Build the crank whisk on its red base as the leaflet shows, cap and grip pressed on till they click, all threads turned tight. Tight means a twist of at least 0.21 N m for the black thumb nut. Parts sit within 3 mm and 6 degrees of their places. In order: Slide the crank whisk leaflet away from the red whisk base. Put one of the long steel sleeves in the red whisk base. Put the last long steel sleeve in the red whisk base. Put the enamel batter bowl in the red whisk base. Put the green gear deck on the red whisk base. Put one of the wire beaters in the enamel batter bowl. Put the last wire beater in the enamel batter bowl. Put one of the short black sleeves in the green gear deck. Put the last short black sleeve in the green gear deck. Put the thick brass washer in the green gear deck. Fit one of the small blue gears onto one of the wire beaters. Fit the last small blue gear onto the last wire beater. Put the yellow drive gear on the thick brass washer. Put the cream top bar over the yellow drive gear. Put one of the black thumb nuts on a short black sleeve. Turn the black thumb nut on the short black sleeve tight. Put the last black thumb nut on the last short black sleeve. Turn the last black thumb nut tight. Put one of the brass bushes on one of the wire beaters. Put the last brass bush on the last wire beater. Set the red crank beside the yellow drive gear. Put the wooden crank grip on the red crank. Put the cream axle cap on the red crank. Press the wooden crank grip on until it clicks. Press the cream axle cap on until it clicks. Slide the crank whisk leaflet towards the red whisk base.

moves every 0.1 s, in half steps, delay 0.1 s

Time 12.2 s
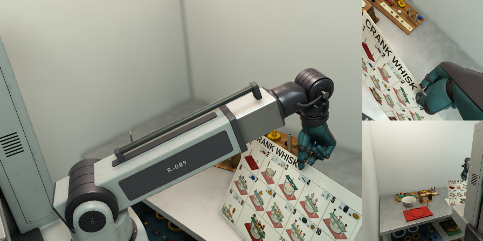C528 R565645445465588468564548561000t516542620i523557621m505552623r492529565l483531556e543594437

R527502476
R518502484
R510502490t500518491i498491497
hold
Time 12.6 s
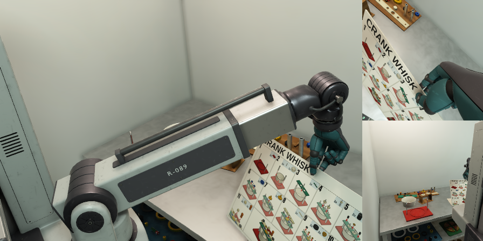C528 R570645440465588467564548561000t516542620i523557621m505552623r492529565l483531556e549594432

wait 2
Rt500509496i500496499m500492496r500500499
Rt501500500i501500500m500499500r499500500
Rt500499500i500501500m500501500r499500500
Rr500500499
Rt499500500i499501500m500501500r500500499
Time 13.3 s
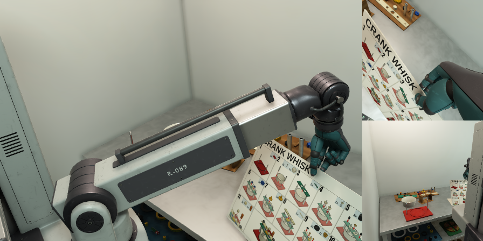C528 R570645440465588467564548561001t517540621i522558622m506553623r492529565l483531556e549594432

Rt499499500i500501500
Rt499495499i500506500m499505499r500500501l500500501
Rt499488500i501512501m500512499r500500503l500500502
Rt499486501i501516501m500516500r500502509l500500505
Rt499488501i501513501m501513500l499500508
Rr499502508l500500510
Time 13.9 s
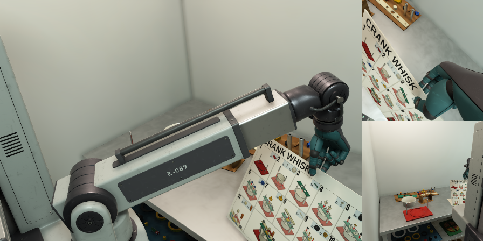C528 R570645440465588467564548561021t516530621i523569622m505564622r492529568l483531558e549594432

Ri501502500r499501505l499501509
R503496503i501499500
R508486506i500498500r500501502
R512472510i500497500l500501502
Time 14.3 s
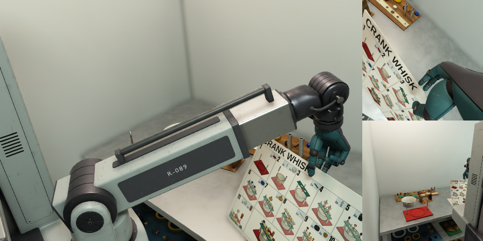C528 R570645440465588467564548561035t515524621i524575623m506571623r491531577l482532569e549594432

R519460515i500497500
R519460515
R515468513
R509480508
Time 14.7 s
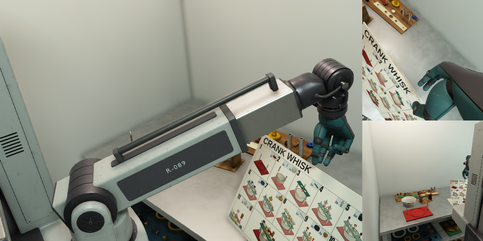C528 R573638443466588467564548561033t515523621i524572623m506571623r491532578l482532570e552587435

R505492504
hold
R503500500
hold
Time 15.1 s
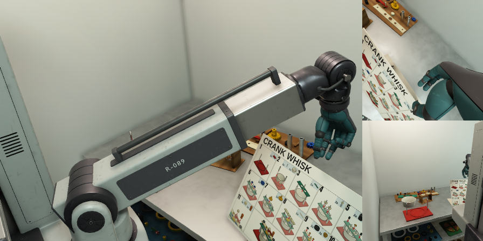C528 R574635444465588467564548561033t515523621i524572623m506571623r491532578l482532570e553585436

R502498510
R504494529503500500500
R507490555505502497500
R509486577506504492500
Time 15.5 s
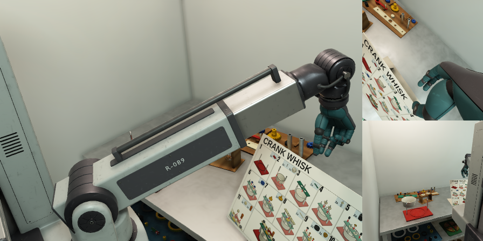C528 R575634448466588468564547561033t515523621i524572623m506571623r491532579l482532570e554585438

R509486590506504492500
R511490597508504491500
R511496600509504492500
R510504601509504492500
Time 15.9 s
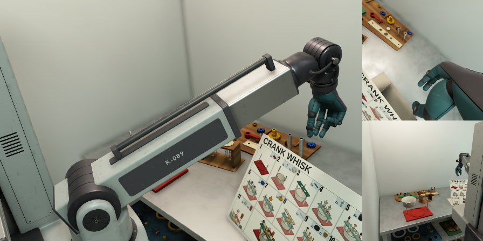C528 R577632468471592473568540561033t515523621i524572623m506571623r491532579l482532570e553582451

R511510603509506489500
R511516600509506489500
R510524599509504492500
R511532597509504492500
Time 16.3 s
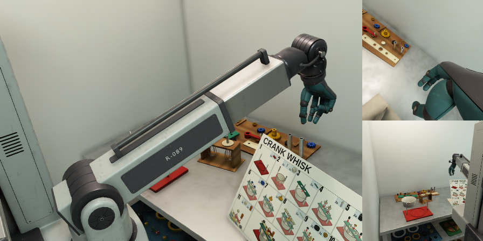C528 R579634490476595480573532561033t515523621i524572623m506571623r491532579l482532570e552584467

R511538594509504489500
R509544593509504489500
R510548591509504489500
R511552587509506489500
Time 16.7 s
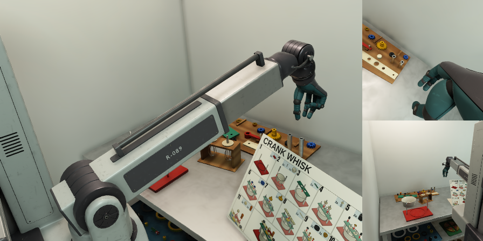C528 R581642511482597485576523560033t515523621i524572623m506571623r491532579l482532570e551591483

R510556586509506489500
R508560582508504491500
R509564580508504491500
R509566577509504489500
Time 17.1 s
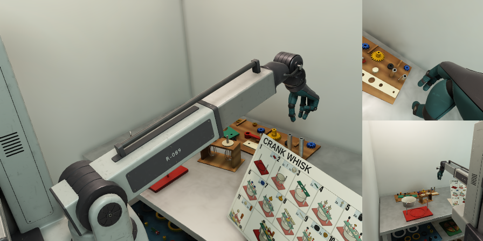C528 R582654530488599491580515558033t515523621i524572623m506571623r491532579l482532570e549602497

R509568577509504489500
R509572574509506489500
R508570566508504491500
R507560558505504491500
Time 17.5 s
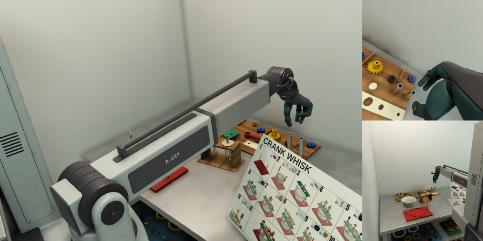C528 R584669547495600497583506556033t515523621i524572623m506571623r491532579l482532570e548616510

R506546543504504493500
R504532529504502495500
R504518514
hold
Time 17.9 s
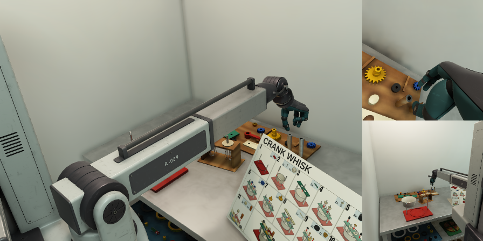C528 R585678555499600499584501555033t515523621i524572623m506571623r491532579l482532570e547626519

R501500498501500498500
hold
hold
R496514499
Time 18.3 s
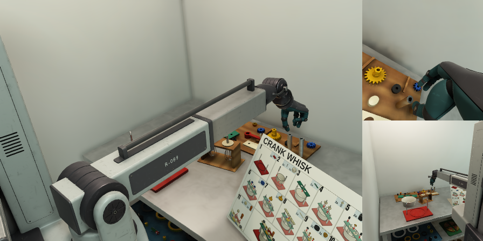C528 R585678556500600500584500555033t515523621i524572623m506571623r491532579l482532570e546627519

R488530498
R490542500
R496548499
R498538499500502500500
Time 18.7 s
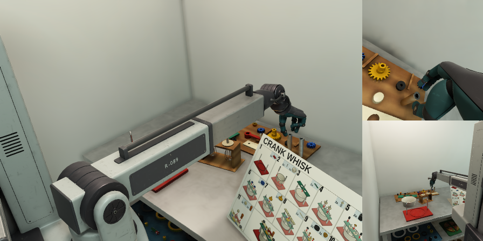C528 R583685556500600500584500555033t515523621i524572623m506571623r491532579l482532570e545632519

R501522498
R501510498
hold
hold
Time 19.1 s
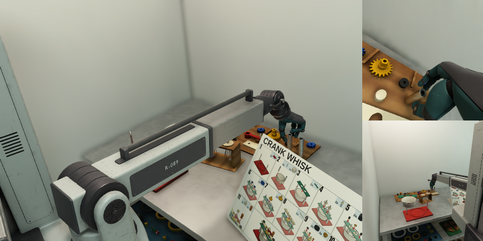C528 R583690556500600500584500554033t515523621i524572623m506571623r491532579l482532570e544637519

hold
hold
hold
R501498498
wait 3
Rt500502500i500498500m500497500
Rt500504500i500496500m500496500
hold
Rt500503500i500496500m500496500
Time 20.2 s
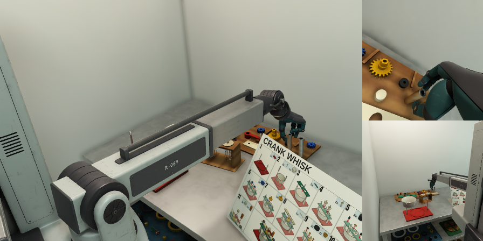C528 R583690556500600500584500554030t515525621i524570623m506569623r491532579l482532570e544637519

Rt500503500i500496500m500496500
Ri500496500m500496500
Rt500503500i500496500m500496500
Rt500503501i500496500m500496501
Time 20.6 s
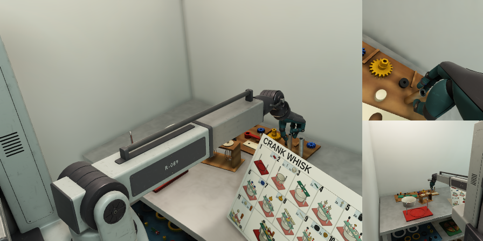C528 R583690556500600500584500554021t515528621i524565623m506565623r491532579l482532570e544637519

Rt500503500i500496499m500496500
Rt500504500i500496499m500495500
Rt500505500i500497499m500494500
Ri500499500
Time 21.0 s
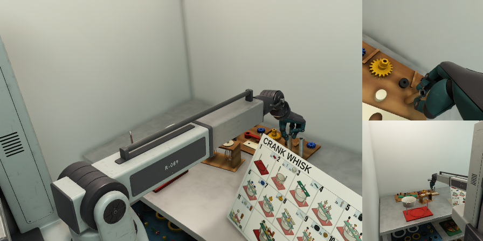C528 R583690556500600500584500554014t515531622i524560622m506560623r491532579l482532570e544637519

Rt500502499i500503500m500499499
Rt501508497i499500500m500497498r500499497l501500499
Rt501513495i499497499m500494496r500499496l501499496
Rt500507498i499498500m500496498l502499496
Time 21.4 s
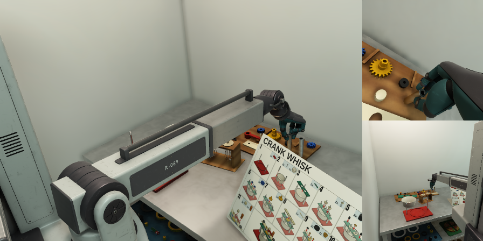C528 R583689556500600500584500554012t515533622i524562622m506558623r491532578l482532570e544637519

Rm500495498r500499496l502499496
Rt500507498i499497500m499494498r500499496l501499496
Rt500509497i500496499r500499496l501499496
Rr500499496l501499496
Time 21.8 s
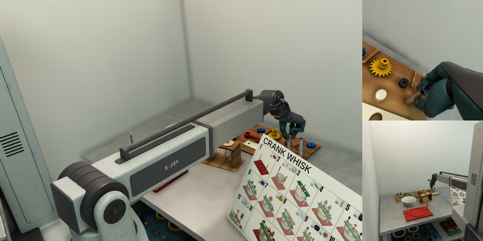C528 R583690556500600500584500554010t516534622i523561623m506558623r491530574l483531565e544637519

Rt500511497i500495499m500493497r500499496l501500496
R501488498t500511496r500499496
R501470498r500499496l500500498
R493450496i499495499m500492497r500499496l500500498
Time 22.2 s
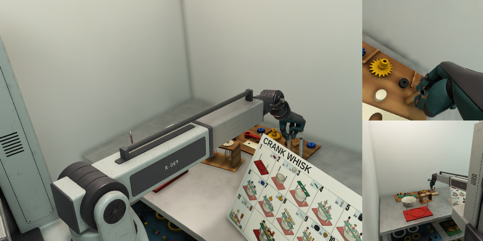C528 R583689556500600500584500554009t516535622i524560622m506558623r492529570l484530560e544636519

R478434492500504500500t500511496r500500496
R456432487500510500500t500513495m499491496r500500496l500501499
R430444481500516500500t500514495i499495499
R415452477500520500500r500500497
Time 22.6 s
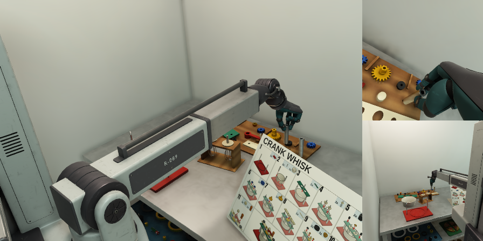C528 R578676554500600500586500551009t516535622i524560622m506557623r492529566l483531557e539626518

R408456476500522500500
R408458476502522501500
R408460476500520503500
R408462476499520502500
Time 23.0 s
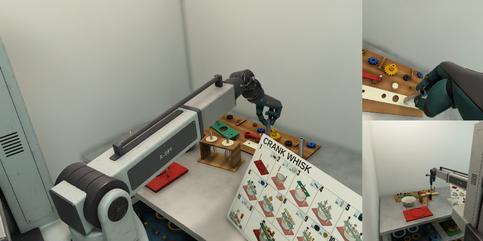C528 R558667550501600501593499537008t516535622i524560622m506557623r492529565l483531556e519618515

R405464477499520502500
R405466477499520502500
R405468477499522502500
R404470475499522502500
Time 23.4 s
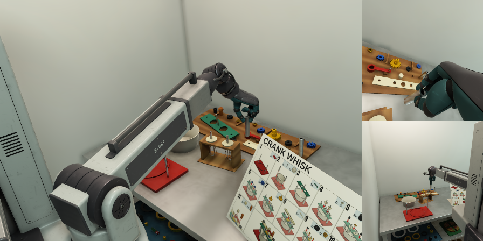C528 R538659544501600501597499523008t516535622i524560622m506557623r492529565l483531556e499611512

R404474475499520502500
R404476475499520502500
R403478477499520502500
R403482477500520503500
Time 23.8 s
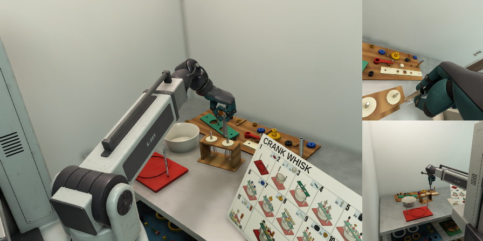C528 R517653539501600500600499508008t516535622i524560622m506557623r492529565l483531556e480607510

R403484477500522503500
R401486476499522502500
R403488477499520502500
R401490476499520502500
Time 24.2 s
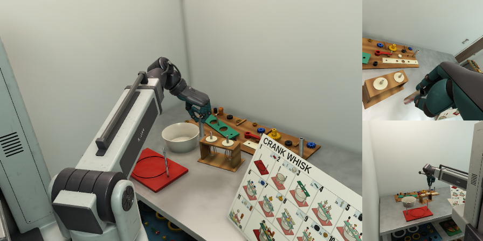C528 R496649534501600501600499492008t516535622i524560622m506557623r492529565l483531556e462604508

R401494476497520503500t499514495
R407496478497520503500
R419498482499518502500
R439500486500514503500
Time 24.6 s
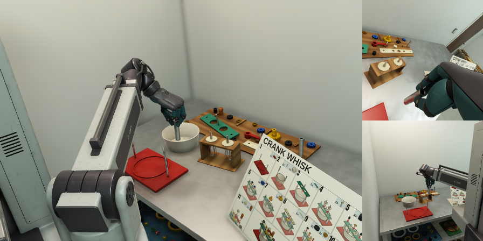C528 R474648529501600500597499478008t515535622i524560622m506557623r492529565l483531556e445603506

R459500490500508503500
R478498495499504502500
hold
hold
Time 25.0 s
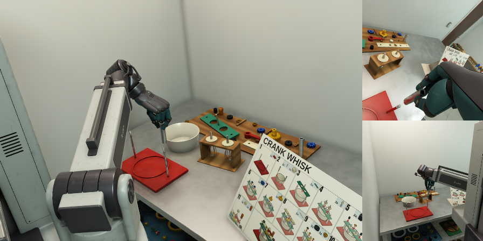C528 R464648526501600501596499471008t515535622i524559622m506557623r492529565l483531556e437603506

hold
hold
hold
R504500501
hold
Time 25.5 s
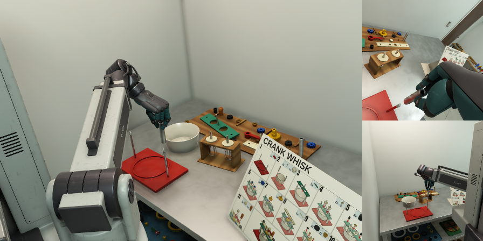C528 R464648526501600500596499471008t515535622i524559622m506557623r492529565l483531556e437603506

hold
hold
R503502500
R503506500
R500510500
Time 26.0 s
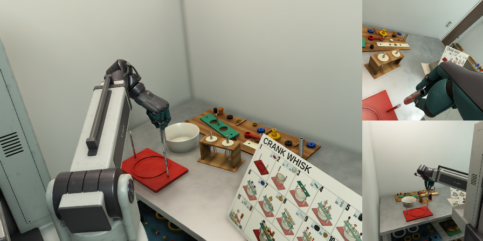C528 R464648526501600500596499471008t515535622i524559622m506557623r492529565l483531556e437603506

R499510502
R499510502
R502510501502500501500
R502510501
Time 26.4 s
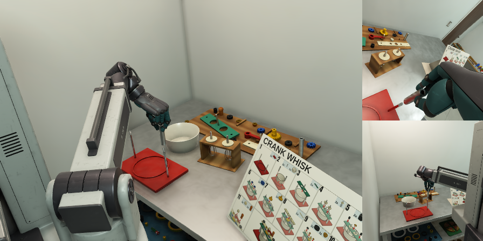C528 R463650527501600500596499471008t515535622i524559622m506557623r492529565l483531556e436605506

R499508502
R499508502501500498500
R500510500
R502510501
